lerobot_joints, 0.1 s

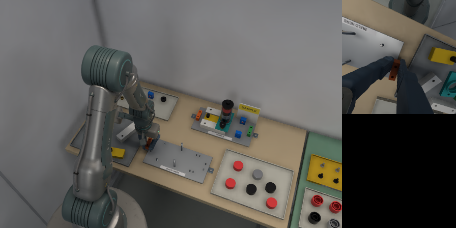R joints -14 31 131 2 18 -3, 413 100 58, -2 0 -100, -28 96 1, 15. Torso joints 249. Base. Camera -148 -421 1261, 50 35 -79, 55 -84 -2
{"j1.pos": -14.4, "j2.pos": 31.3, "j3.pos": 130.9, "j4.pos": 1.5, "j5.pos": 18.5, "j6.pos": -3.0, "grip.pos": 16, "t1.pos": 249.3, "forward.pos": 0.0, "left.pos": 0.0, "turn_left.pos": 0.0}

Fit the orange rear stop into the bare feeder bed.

{"j1.pos": -12.9, "j2.pos": 33.3, "j3.pos": 131.0, "j4.pos": 0.2, "j5.pos": 15.9, "j6.pos": 1.7, "grip.pos": 0, "t1.pos": 249.3, "forward.pos": 0.2, "left.pos": 0.1, "turn_left.pos": 0.0}
